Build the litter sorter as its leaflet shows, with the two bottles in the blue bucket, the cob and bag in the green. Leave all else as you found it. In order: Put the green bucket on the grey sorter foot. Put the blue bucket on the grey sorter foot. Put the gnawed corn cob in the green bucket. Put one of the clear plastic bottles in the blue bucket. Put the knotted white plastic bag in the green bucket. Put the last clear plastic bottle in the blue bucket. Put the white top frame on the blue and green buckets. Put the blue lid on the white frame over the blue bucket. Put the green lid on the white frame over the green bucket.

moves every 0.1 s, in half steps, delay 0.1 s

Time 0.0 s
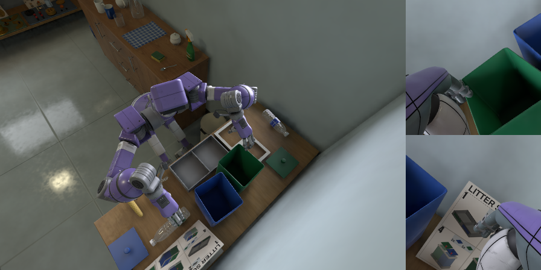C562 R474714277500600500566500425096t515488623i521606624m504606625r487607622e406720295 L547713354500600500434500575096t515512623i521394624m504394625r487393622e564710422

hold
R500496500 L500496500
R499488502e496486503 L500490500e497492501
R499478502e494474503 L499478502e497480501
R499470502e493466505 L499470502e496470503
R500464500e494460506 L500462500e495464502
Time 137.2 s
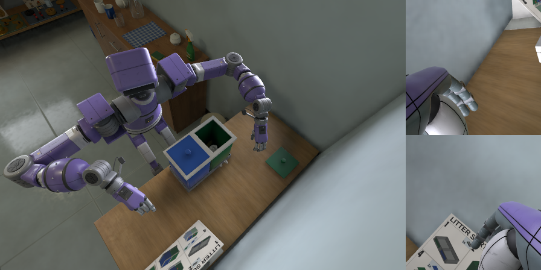C562 R453701276534592478576460449026t515519624i515575625m507543574r490540566e344680301 L573740363499600501485499599048t515485624i521422626m504421625r487421622e541688454

R500530500e498524504 L500530500e504538502
R499532502e498524504 L500530500e502538501
R500532500e498526504 L500530500e501536503
R501530498e498524504 L500532500498500499500e501538503
R499536497e496520507 L501536498e501542503
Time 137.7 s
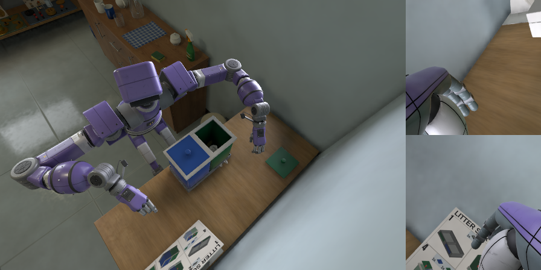C562 R453709276534591477576459450026t515519624i515575625m507543574r490540566e343687301 L573748364499600501484499599048t515485624i521422626m504421625r487421622e542698454

R501542498e498522504 L500538500e502546501
R503548499502500501500e503528499 L500536500e500546500
R504544497504500502500e504530497 L500534500e500540500
R502538496e505536496 L499528497e502542501
R501528498e505532496 L501518498498500499500e501538503
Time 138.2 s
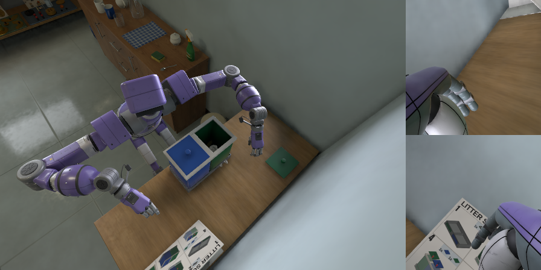C562 R453721275533592478576460449026t515519624i515575625m507543574r490540566e343694302 L574758363499600500484500599048t515485624i521422626m504421625r487421622e542710455

R500512500500500500500 L500508500e499520502
Le499504502
hold
L500502500
hold
L504500500500498500500
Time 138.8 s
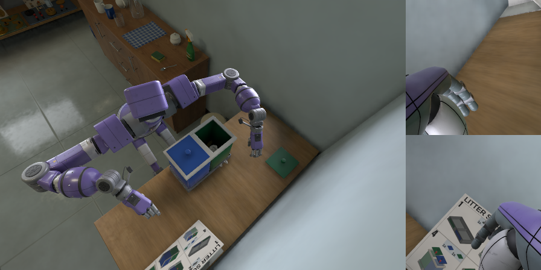C562 R453724275533592479577461449026t515519624i515575625m507543574r490540566e344698301 L574760363500600500485500599048t515485624i521422626m504421625r487421622e542715455

L527488496500486500500
L554474492500474500500
L570464487500468500500
L577460487500464500500
L577460487501462498500
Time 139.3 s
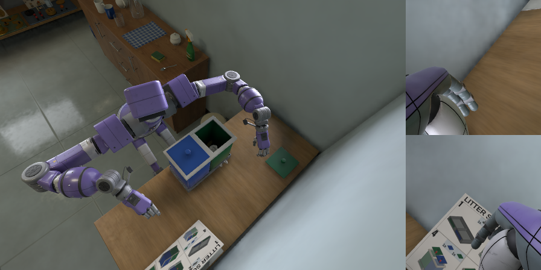C562 R453724275533592479577461449026t515519624i515575625m507543574r490540566e344698301 L583755362500600499469500595048t515485624i521422626m504421625r487421622e544717451

L579460488501462498500
L579464488501462498500
L581472489501462498500
L586482487501462498500
L584494486501464498500
